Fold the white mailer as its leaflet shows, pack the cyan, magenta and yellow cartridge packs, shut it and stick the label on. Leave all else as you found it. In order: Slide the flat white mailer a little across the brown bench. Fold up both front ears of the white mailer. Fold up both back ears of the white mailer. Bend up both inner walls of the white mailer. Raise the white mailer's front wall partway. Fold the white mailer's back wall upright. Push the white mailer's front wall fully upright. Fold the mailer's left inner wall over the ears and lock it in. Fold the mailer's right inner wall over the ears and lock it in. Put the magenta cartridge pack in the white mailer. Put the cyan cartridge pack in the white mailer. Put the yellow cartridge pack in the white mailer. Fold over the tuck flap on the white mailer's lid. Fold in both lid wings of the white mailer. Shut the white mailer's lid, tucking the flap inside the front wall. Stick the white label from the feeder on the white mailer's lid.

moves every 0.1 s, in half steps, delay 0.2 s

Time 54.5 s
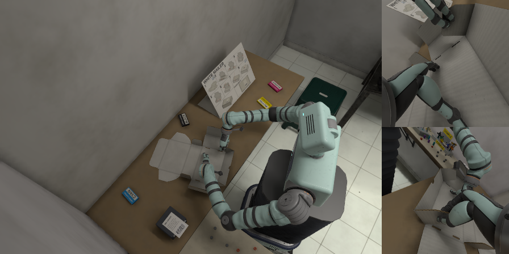C558 R534863438510599496449502414000t512530604i517539604m504545604e606835478 L509881417499600501508501400081t513531588i518390589m502386589e533825326

R480524508497500492500t505518493i499489495m500495497 Lm506512506
R489524508498500495500 Lt501499501
R494524508499500497500 Lt501499502m505513507
R496526507499500497500 Li500501501
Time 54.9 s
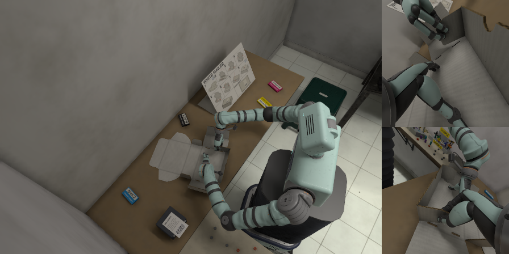C558 R529867440517598494449503414000t511531604i517539604m504545604e601833476 L509881418500600501508501400081t513531588i518390590m503387589e533825326

R500520504499500497500 Lm504513507
Lt500499502
Li499501501m503513507
hold
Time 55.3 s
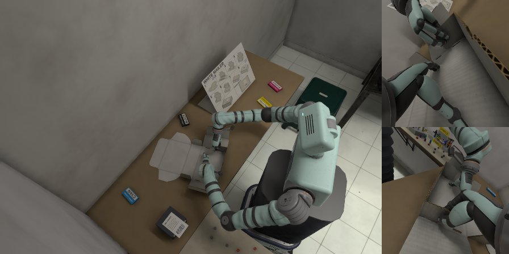C558 R527870442519598493449504414000t510531604i517539604m503544604e600833475 L509881417500600501508501400081t513531589i518390590m504388590e533825326

Rt507516494i500490495m500496498 Lt500499501m502514507
Rt503507498i500496498m500498499
R503502499t500499500i501500500m500501500
R503498499i500501501
